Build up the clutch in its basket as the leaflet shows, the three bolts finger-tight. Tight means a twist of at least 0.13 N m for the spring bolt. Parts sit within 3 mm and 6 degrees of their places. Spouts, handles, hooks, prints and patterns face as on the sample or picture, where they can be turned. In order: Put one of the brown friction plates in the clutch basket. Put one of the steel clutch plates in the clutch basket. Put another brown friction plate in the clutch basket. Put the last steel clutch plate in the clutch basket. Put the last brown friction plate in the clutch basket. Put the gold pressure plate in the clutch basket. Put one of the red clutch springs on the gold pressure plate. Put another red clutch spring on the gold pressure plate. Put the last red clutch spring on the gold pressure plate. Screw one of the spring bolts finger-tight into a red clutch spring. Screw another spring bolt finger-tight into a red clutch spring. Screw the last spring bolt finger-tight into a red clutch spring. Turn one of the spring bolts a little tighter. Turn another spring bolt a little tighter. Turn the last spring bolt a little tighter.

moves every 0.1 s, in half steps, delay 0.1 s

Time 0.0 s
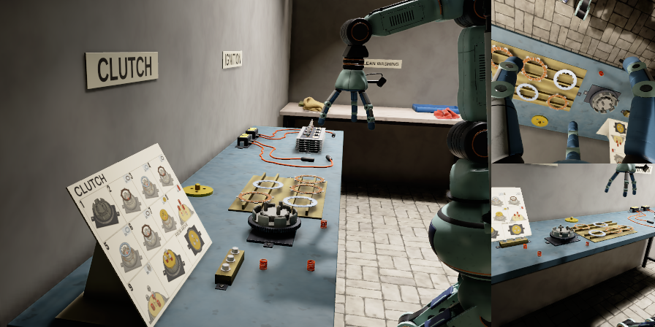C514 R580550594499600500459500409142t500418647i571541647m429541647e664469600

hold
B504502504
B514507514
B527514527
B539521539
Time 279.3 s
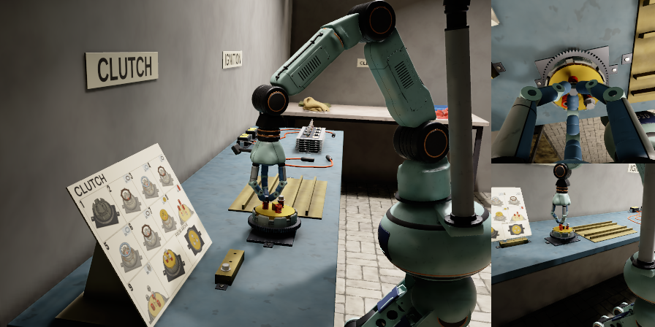C514 R519594551500600500579500561010t500488646i511507646m488506646e584482578

R500502500500402500500t500496500m497503500
R500500500500394500500t500497500i503501500
R500500500500396500500m499501500
R500500500500394500500t500498500i502501500m499501500
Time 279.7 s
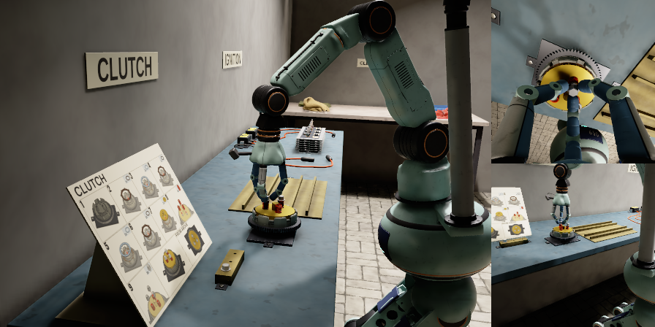C514 R519594551499600500524500597018t500483646i515509646m485509646e584482578

R500500500500394500500m499501500
R500498500500394500500
R500500500500394498500t500499500
R500500502500396498500m499500500
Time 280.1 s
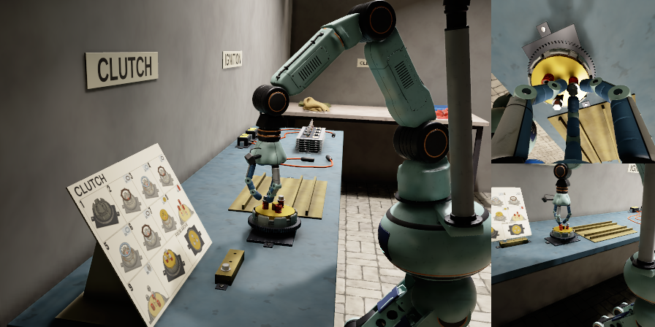C514 R519593551499600500446500584021t500482646i516510646m484509646e584482578

R500500500500396500500
R500500500500396500500
R500500500500396500500
R500500500500394500500
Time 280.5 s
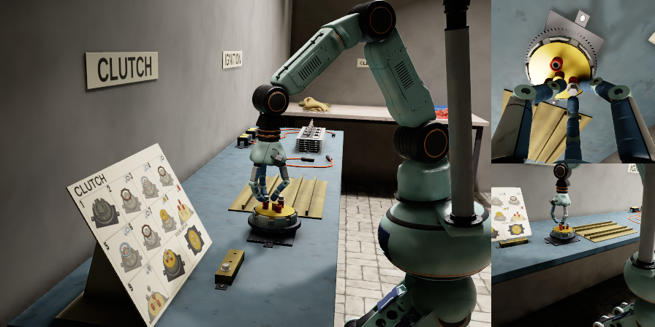C514 R519594551499600500402499521022t500481646i516510646m483510646e584482578

R500500500500394500500
R500500500500394498500
R500500500500396498500
R500500500500394500500
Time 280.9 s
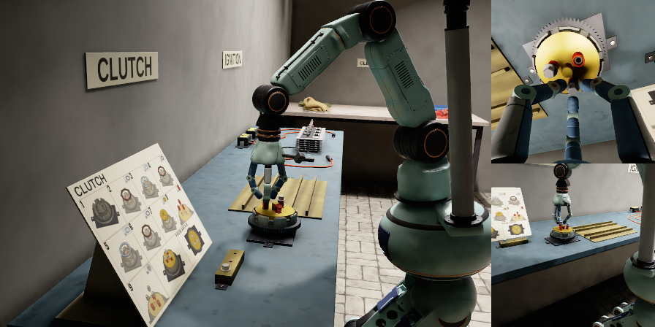C514 R519593551500600500417500444022t500481646i516510646m483510646e584482578

R500500500500394500500
R500500500500394500500
R500500500500396500500
R500500500500394500500
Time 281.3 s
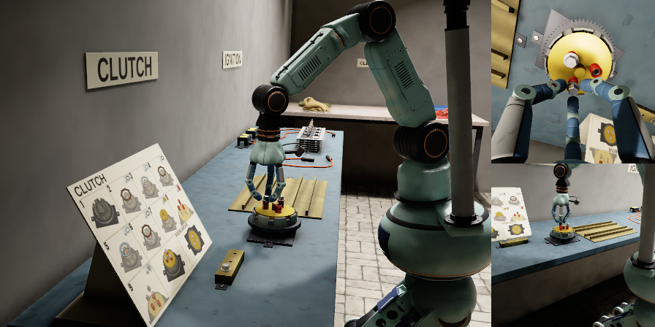C514 R519594551500600500492500400022t500481646i516510646m483510646e584482578

R500500500500394500500
R500500500500394500500
R500500500500400500500
R500500500500408500500
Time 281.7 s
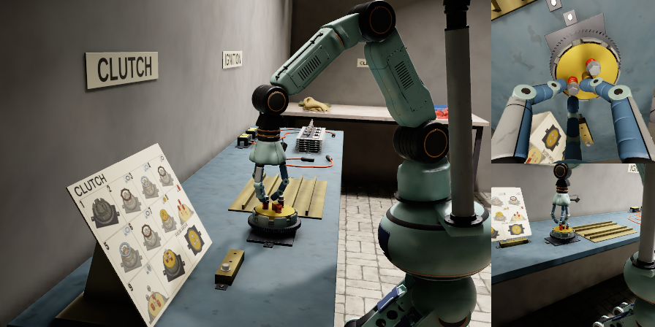C514 R519593551500600500558500418022t500481646i516510646m483510646e584482578

R500500500500432500500
R500500500500466500500
hold
hold
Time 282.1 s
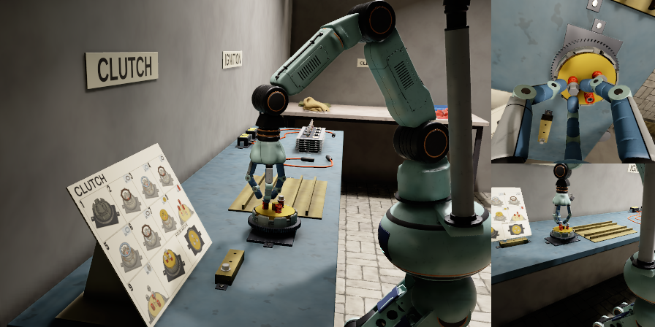C514 R519593551500600500590500456022t500481646i516510646m483510646e584482578

Rt500504500i497498500m504498500
hold
hold
Rt500504500i497498500m504498500
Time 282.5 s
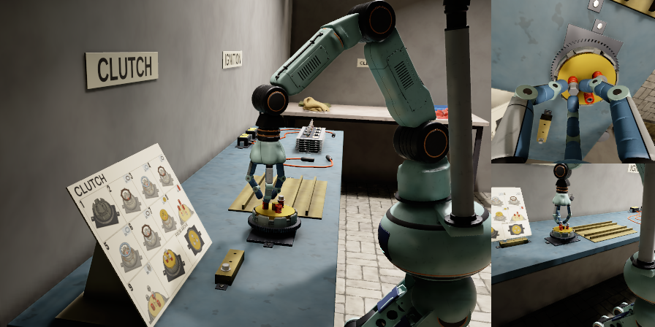C514 R519593551500600500590500456017t500484646i515509646m485508646e584482578

Rt500504500i497498500m504498500
Rt500504500i497498500m504498500
Rt500499500i496498500m500499500
Rt500504498i495497497m506496497
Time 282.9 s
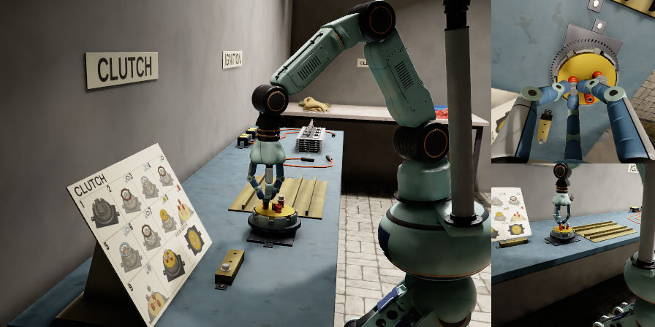C514 R519593551500600500590500456011t500486647i512507647m488507647e584482578

Rt500509495i489494493m512493492
hold
R500500500500506500500m511494493
R500500500500530500500
R500500500500560500500m510494494
R500500500500582500500
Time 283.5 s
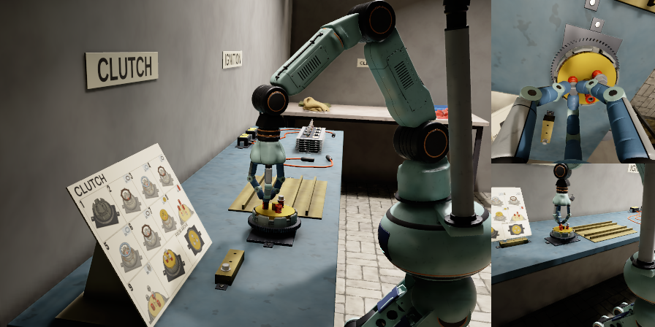C514 R519594551500600500585500447009t500488646i511506646m489506646e584482578

R500500500500596500500i489494494m511493494
R500500500500600500500t500510495i488493493m513492493
R502500500500602500500t500511495i486492492m514491492
R502500500500604500500t500512494i485492491m515491491
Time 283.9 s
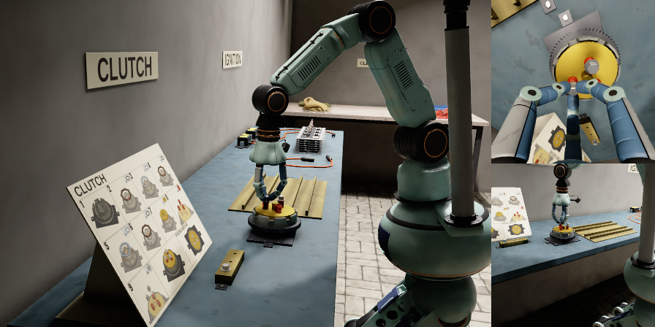C514 R519594551499600499533500406009t500488646i511506646m490506646e584482578

R502500500500604498500
R500500500500604498500
R500500500500602500500
R502500500500602500500
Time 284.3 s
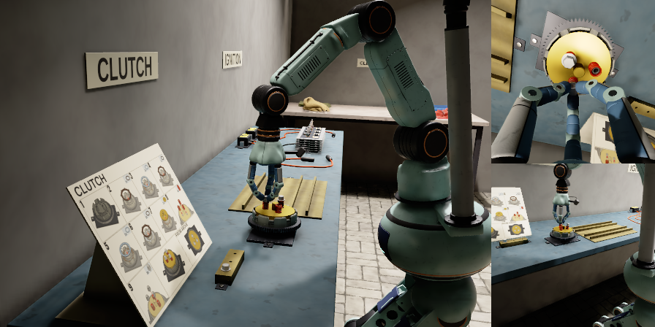C514 R519594551500600500457500410008t500488646i511506646m490506646e584482578

R502500500500602500500
R500500500500604500500
R500500500500604500500
R500500500500604500500
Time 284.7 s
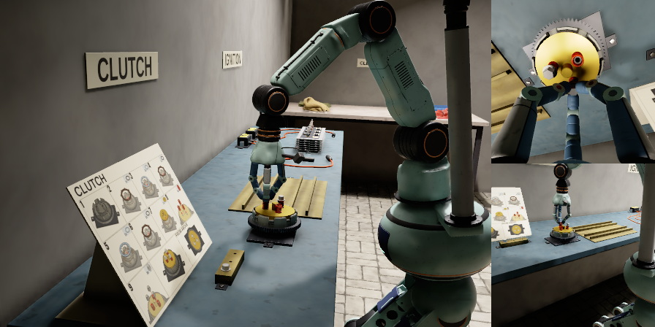C514 R519594551499600500403499476008t500488646i511506646m490506646e584482578

R500500500500602500500
R500500500500604500500
R500500500500602500500
R500500500500602500500
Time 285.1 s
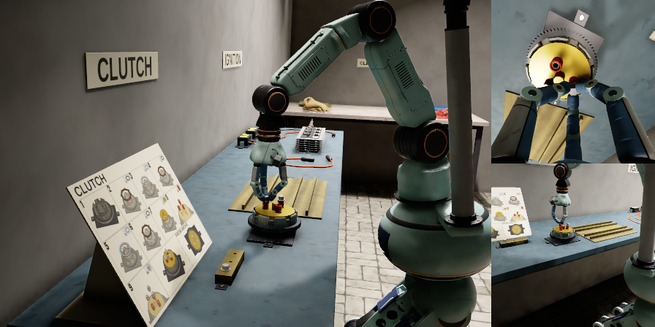C514 R519594551500600500409500542008t500488646i511506646m490506646e584482578

R500500500500604500500
R500500500500602502500
R500500500500602502500
R500500500500602500500
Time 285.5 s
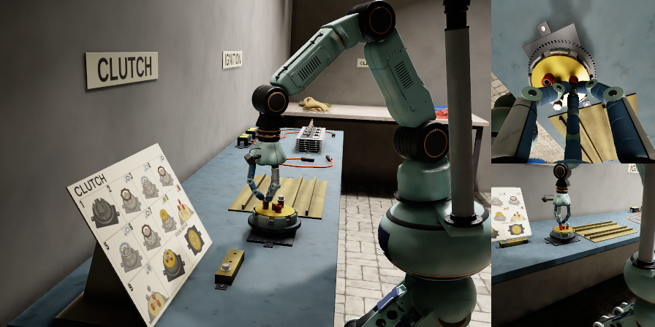C514 R519594551499600500474500596008t500488646i511506646m490506646e584482578

R500500500500602500500
R500500500500604500500
R500502500500602500500
R500502500500596500500
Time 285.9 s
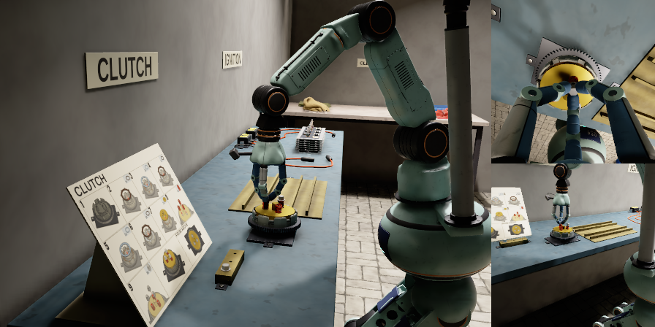C514 R519594551500600500540500592008t500488646i511506646m490506646e584482578

R500500500500582500500
R500500500500548500500
hold
Rt500508496i491495495m510493494
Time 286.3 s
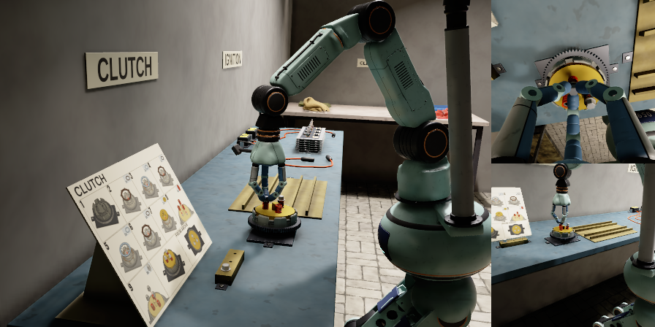C514 R519594551500600500583500555008t500488646i511506646m490506646e584482578

R500500500502500500500
hold
hold
R500500500500486502500t500506497i493496496m507495496
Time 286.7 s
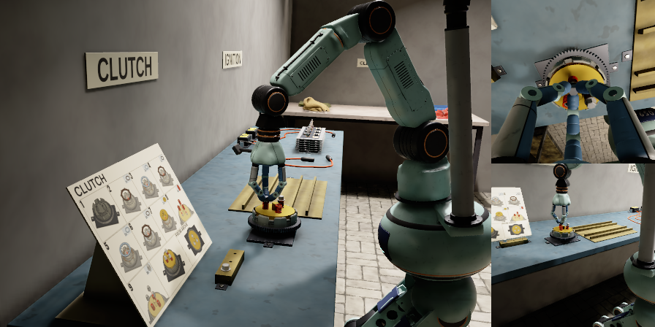C514 R519594551500600500584500555009t500488646i511506646m490506646e584482578

R500500500500468500500t500502499i497499499m503498499
R500500500500438500500t500499500i501500500m499501500
R500500500500410500500t500497500i503501500m498502500
R500502500500396500500t500495500i504502500m496503500
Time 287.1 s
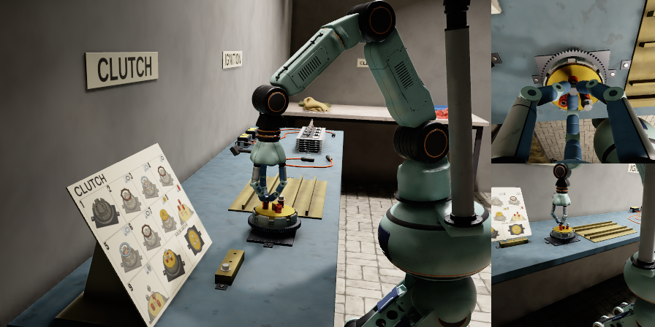C514 R519594551500600500567500574010t500487646i512507646m488506646e584482578

R500500500500394500500
R500500502500396500500i503501500
R500500502500394500500i501500500m498501500
R500500500500392498500t500499500i501500500
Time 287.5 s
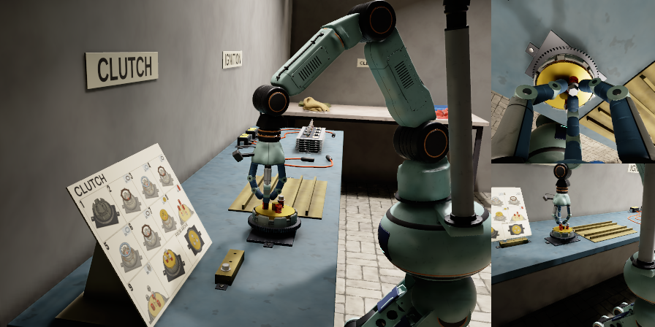C514 R519594551499600500485500599019t500482646i516509646m485508646e584482578

R500500500500394498500m499501500
R500500500498396500500i501501500m499501500
R500500500498396500500t500499500
R500500500500396500500
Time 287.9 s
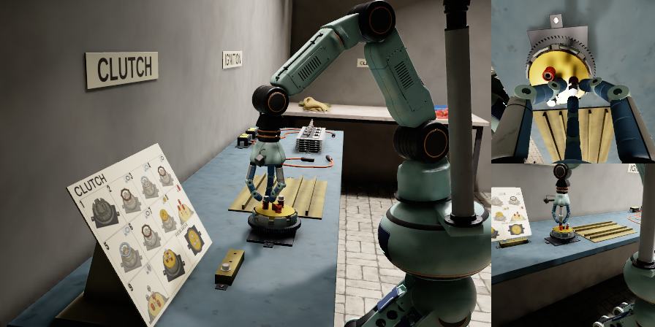C514 R519594551500600500425500566021t500481646i516509646m484509646e584482578

R500500500500394500500
R500500500500394500500
R500500500500394500500
R500500500500396500500
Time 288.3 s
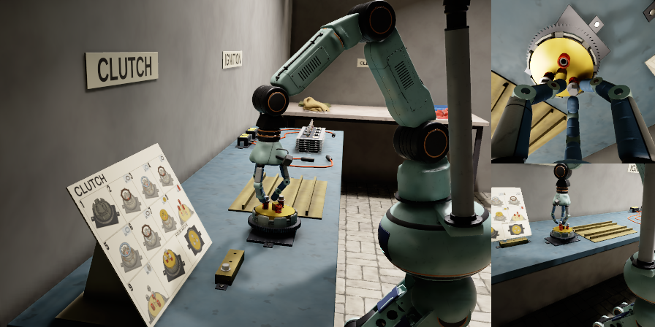C514 R519594551499600500400499492023t500481646i517510646m483510646e584482578

R500500500500394500500
R500500500500396500500
R500500500500396500500
R500500500500394500500
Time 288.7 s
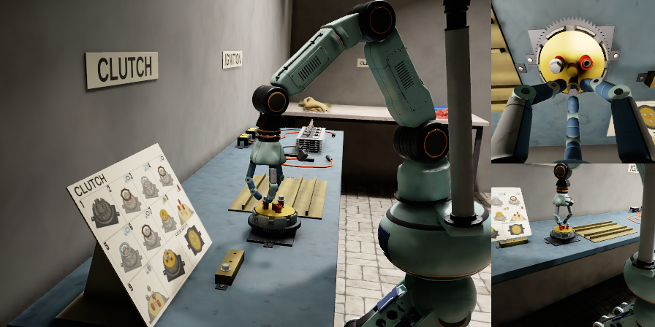C514 R519594551500600499436499423023t500481646i517510646m483510646e584482578

R500500500500392500500
R500500500500392500500
R500500500502396500500
R500500500502394500500
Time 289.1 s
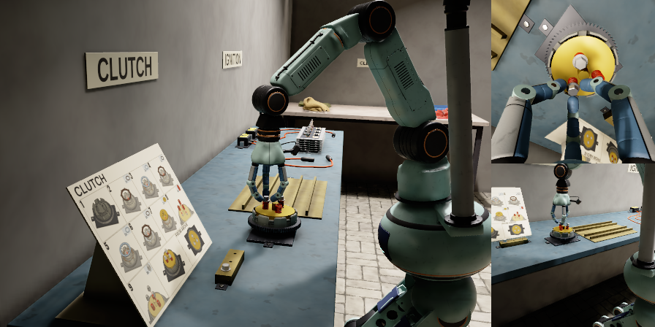C514 R519594551500600499511499401023t500481646i517510646m483510646e584482578

R500500500500396500500
R500500500500404500500
R500500500500418500500
R500500500500450500500
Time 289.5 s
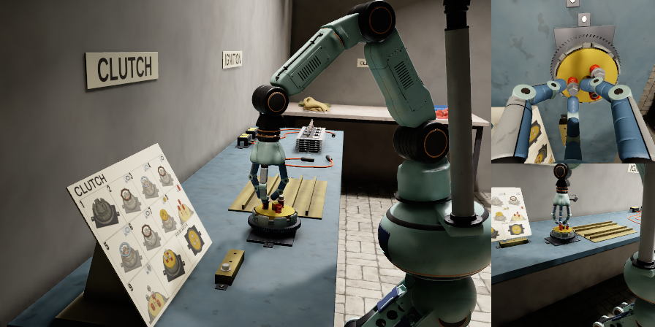C514 R519594551500600500577500436023t500481646i517510646m483510646e584482578

R500500500500484500500
hold
R500500500500500500500
hold
Rt500504500i497498500m504498500
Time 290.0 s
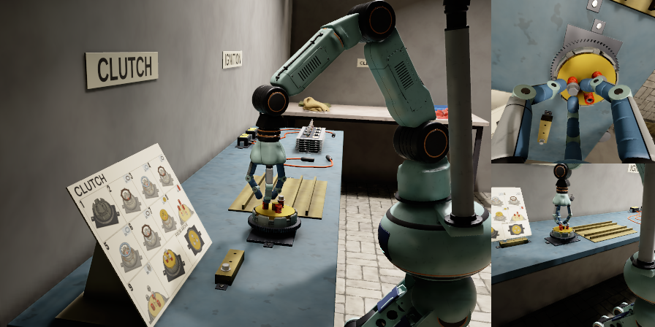C514 R519594551500600500589500455023t500481646i517510646m483510646e584482578

hold
Rt500504500i496498500m504498500
Rt500504500i496498500m504497500
Rt500504500i496498500m504497500
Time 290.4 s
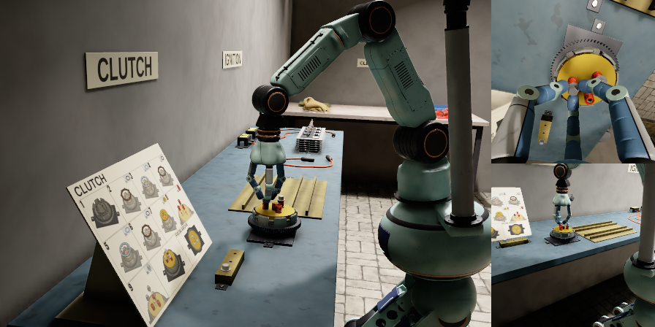C514 R519594551500600500589500455014t500485646i513508646m487508647e584482578

Rt500504500i496498500m502499500
Rt500501500i499500500
Rt500505497i494496496m508495495
Rt500509495i488493493m514492492
Ri489493493m513492492
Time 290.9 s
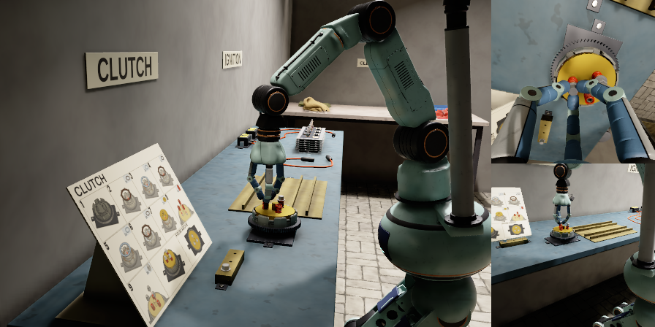C514 R519594551500600500589500455010t500487646i511506646m489507646e584482578

R502500500500504500500i490494494m511493494
R502500500500530500500
R500500500500560500500m511494494
R500500500500582500500
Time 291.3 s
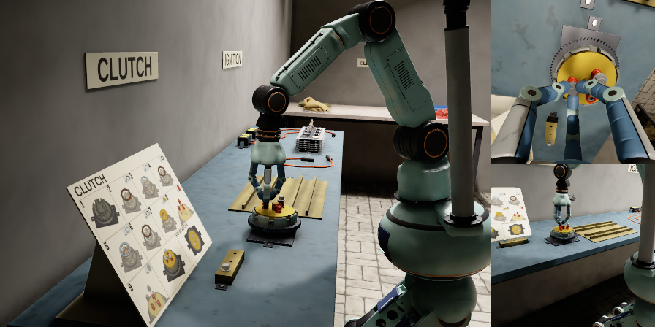C514 R519594551500600500581500441009t500487646i511506646m489506646e584482578

R500500500500594500500i489494494
R502500500500602500500t500510495i488493493m513493493
R502500500500602500500t500511494i486492492m515492491
R500500500500602500500t500512493i486492491m516491490
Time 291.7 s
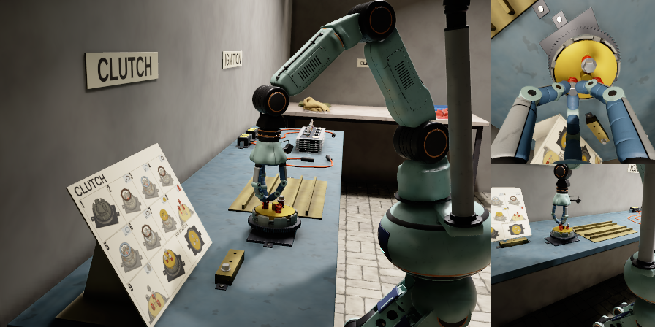C514 R519594551499600500522500403009t500487646i511506646m489506646e584482578

R500500500500604498500t500512494
R500500500500602498500m515491491
R502500500500604500500
R502500500500604500500
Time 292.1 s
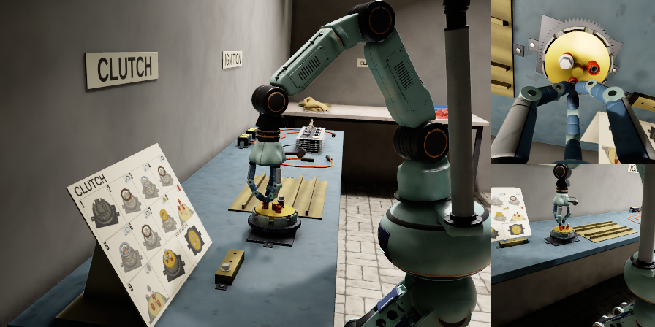C514 R519594551500600500440500420008t500488646i511506646m489506646e584482578

R500500500500602500500
R500500500500602500500
R500500500500602500500
R500500500500602500500
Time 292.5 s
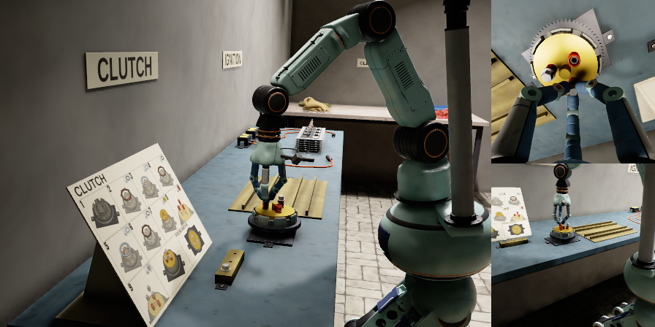C514 R519594551499600500403499476008t500488646i511506646m489506646e584482578

R500500500500602500500
R500500500500602500500
R500500500500602500500
R500500500500604500500
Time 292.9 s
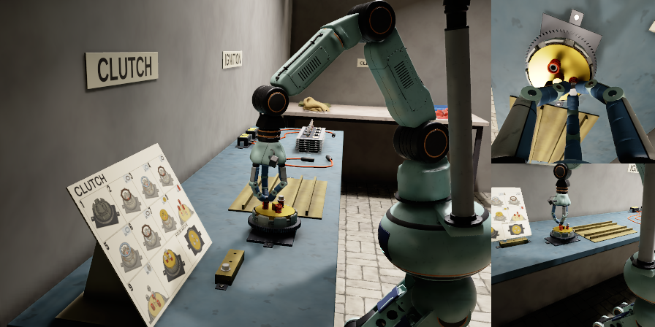C514 R519594551500600500413500550008t500488646i511506646m489506646e584482578

R500500500500602500500
R500500500500602502500
R500500500500604502500
R500500500500602500500
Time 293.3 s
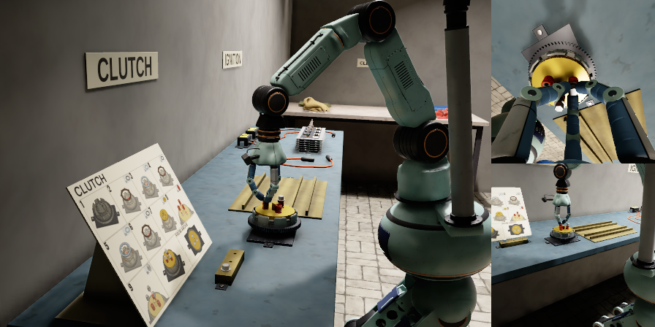C514 R519594551499600500473500596008t500488646i511506646m489506646e584482578

R500500500500602500500
R500500500500602500500
R500500500500600500500
R500500500500594500500
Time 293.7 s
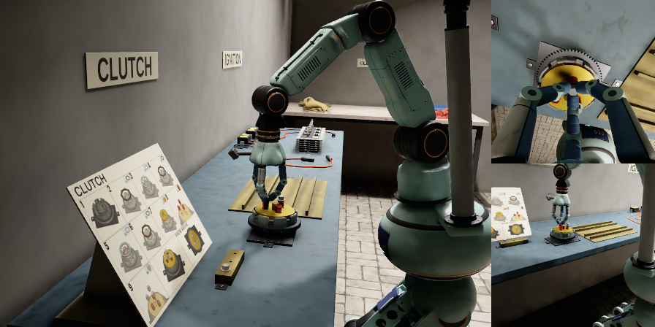C514 R519594551500600500548500588008t500488646i511506646m489506646e584482578

R500500500500580502500
R500500500500550502500
hold
Rt500508496i491494495m510495495
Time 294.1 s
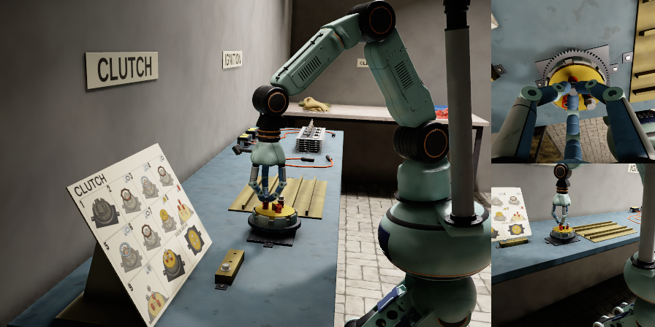C514 R519594551499600500583501555008t500488646i511506646m489506646e584482578

hold
R500500500500498500500t500506497i493496496m508496496
R500500500500486500500t500502499i497498499m503498499
R500500500500470500500t500499500i501500500m499500500
R500500500500438500500t500497500i503501500m497502500
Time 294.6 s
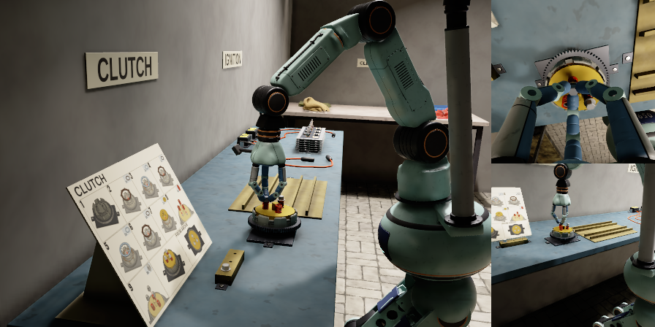C514 R519594551499600500581501559009t500487646i511507646m489506646e584482578

R500502500500410500500t500495500i504502500m496503500
R500500500500396500500t500496500
R500500500500394500500i502501500
R500500500500396500500i502501500m498501500
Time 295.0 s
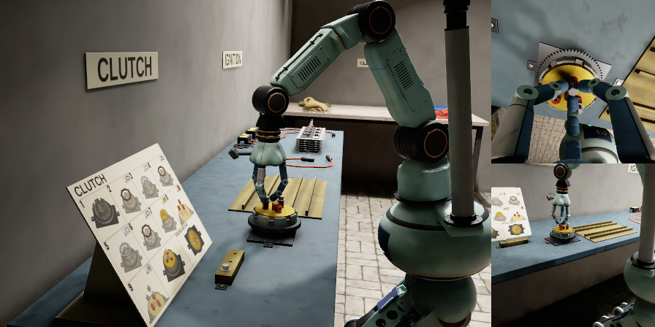C514 R519594551500600500523500597019t500482646i515509646m485508646e584482578

R500500500500396500500t500499500m499501500
R500500500500394500500m499501500
R500500500500392500500
R500500500500392500500
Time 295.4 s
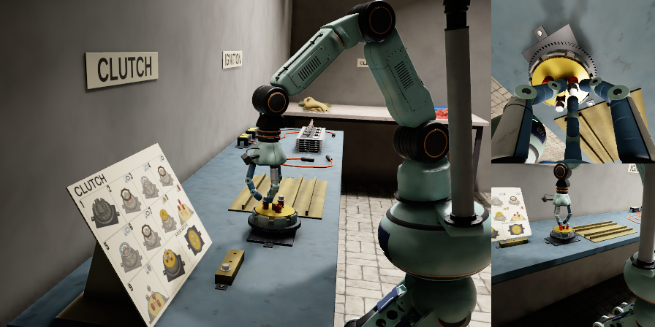C514 R519594551499600500456500590021t500481646i516509646m484509646e584482578

R500500500500394500500
R500500500500396500500
R500500500500394500500
R500500500500394500500
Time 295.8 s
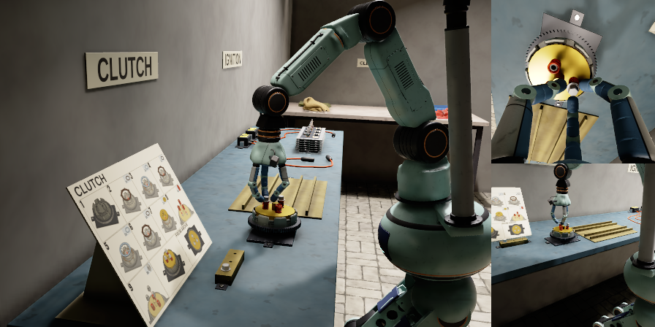C514 R519594551499600500402499521022t500481646i516509646m483509647e584482578

R500500500500394500500
R500500500500394500500
R500500500500396500500
R500500500500394500500
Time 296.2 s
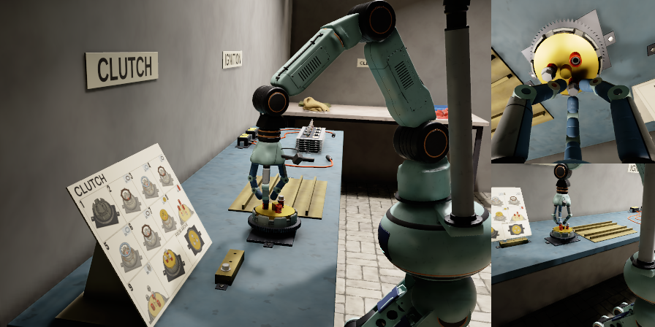C514 R519594551499600499412499453022t500481646i516509646m483509647e584482578

R500500500500394500500
R500500500500394500500
R500500500502394500500
R500500500502396500500
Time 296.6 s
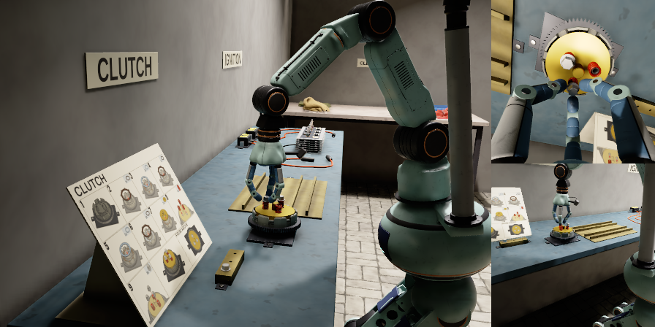C514 R519594551500600499482499402022t500481646i516509646m483509647e584482578

R500500500500396498500
R500500500500394498500
R500500500500396500500
R500500500500402500500
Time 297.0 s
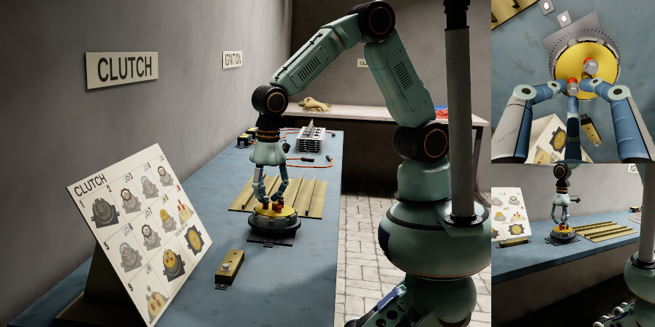C514 R519594551500600500549500413022t500481646i516509646m483509647e584482578

R500500500500416500500
R500500500500450500500
R500500500500484500500
hold
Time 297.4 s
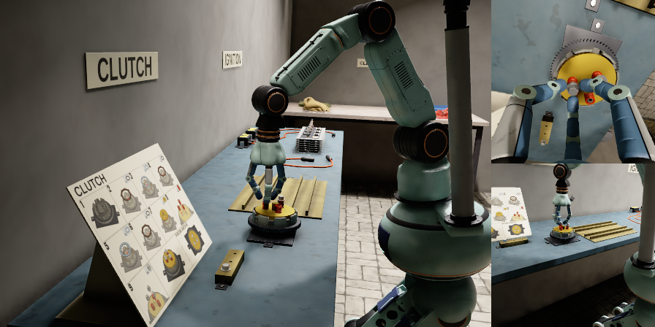C514 R519594551500600500589500455022t500481646i516509646m483509647e584482578

hold
Rt500504500i496498500m504498500
hold
Rt500504500m504498500
Rt500504500i496498500m505498500
